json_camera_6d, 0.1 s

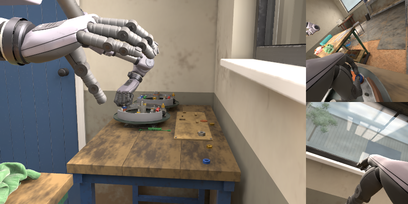R -45 -45 427, 72 62 30, 69 -62 -37, 96, tips 15 -12 123, 26 105 124, 5 106 125, -16 106 122, -40 102 103. L -137 25 1353, 0 98 19, 70 -14 70, 3, tips 16 -34 108, 22 -59 109, 5 -44 75, -11 -40 66, -27 -38 59. Base. Camera 346, 0 -98 -19
{"right": {"position": [-0.045, -0.045, 0.427], "rotation": [0.041, -0.479, 0.877, 0.690, -0.621, -0.371], "gripper": 0.096, "thumb": [0.015, -0.012, 0.123], "index": [0.026, 0.105, 0.124], "middle": [0.005, 0.106, 0.125], "ring": [-0.016, 0.106, 0.122], "little": [-0.040, 0.102, 0.103]}, "left": {"position": [-0.137, 0.025, 1.353], "rotation": [-0.714, -0.137, 0.686, 0.700, -0.138, 0.701], "gripper": 0.003, "thumb": [0.016, -0.034, 0.108], "index": [0.022, -0.059, 0.109], "middle": [0.005, -0.044, 0.075], "ring": [-0.011, -0.040, 0.066], "little": [-0.027, -0.038, 0.059]}, "base": [0.000, 0.000, 0.000]}

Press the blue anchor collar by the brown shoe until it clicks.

{"right": {"position": [-0.045, -0.045, 0.426], "rotation": [0.041, -0.478, 0.877, 0.690, -0.621, -0.371], "gripper": 0.096, "thumb": [0.015, -0.012, 0.123], "index": [0.026, 0.105, 0.124], "middle": [0.005, 0.106, 0.125], "ring": [-0.016, 0.106, 0.122], "little": [-0.040, 0.102, 0.103]}, "left": {"position": [-0.139, 0.038, 1.348], "rotation": [-0.715, -0.135, 0.686, 0.699, -0.136, 0.702], "gripper": 0.004, "thumb": [0.016, -0.033, 0.108], "index": [0.022, -0.060, 0.110], "middle": [0.005, -0.044, 0.075], "ring": [-0.011, -0.040, 0.066], "little": [-0.027, -0.038, 0.059]}, "base": [0.000, 0.000, 0.000]}
